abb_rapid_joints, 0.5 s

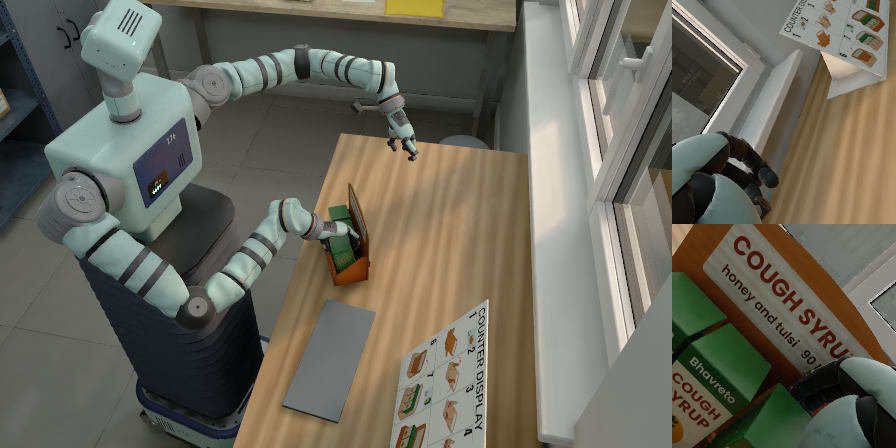R joints 54 12 -59 94 41 -80 69, 459 125 108, 15 12 -98, 80 57 19, 45, tips 13 9 104, 18 67 105, 3 67 105. L joints 44 75 -26 96 106 -72 16, 534 341 260, 9 -6 -99, -86 50 -10, 31, tips 12 -9 91, 13 -69 91, 5 -37 62. Torso joints 324. Base. Camera 849 -740 1161, -30 63 -71, 91 40 -2
T_ROB_R: MoveAbsJ [54.1,12.1,-59.0,94.4,40.7,-79.6,69.2], vmax, fine, tool0;
T_ROB_R: g_MoveTo 45.0;
T_ROB_R: Set_thumb [13.4,9.4,104.3];
T_ROB_R: Set_index [17.7,67.0,105.2];
T_ROB_R: Set_middle [2.8,67.1,105.3];
T_ROB_L: MoveAbsJ [43.9,74.5,-25.8,96.5,106.1,-71.9,15.9], vmax, fine, tool0;
T_ROB_L: g_MoveTo 30.8;
T_ROB_L: Set_thumb [12.5,-9.4,90.8];
T_ROB_L: Set_index [12.7,-69.1,91.4];
T_ROB_L: Set_middle [5.5,-36.6,62.2];
Set_torso [323.9];
Set_base [0.0,0.0,0.0];

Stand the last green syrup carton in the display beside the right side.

T_ROB_R: MoveAbsJ [54.1,12.0,-59.0,94.2,40.6,-79.5,69.2], vmax, fine, tool0;
T_ROB_R: g_MoveTo 53.6;
T_ROB_R: Set_thumb [13.3,4.2,104.4];
T_ROB_R: Set_index [17.7,72.9,105.3];
T_ROB_R: Set_middle [2.8,72.8,105.6];
T_ROB_L: g_MoveTo 30.4;
T_ROB_L: Set_thumb [12.4,-9.2,90.4];
T_ROB_L: Set_index [12.4,-69.2,91.4];
T_ROB_L: Set_middle [5.5,-36.6,62.3];
Set_base [-0.1,-0.1,0.0];
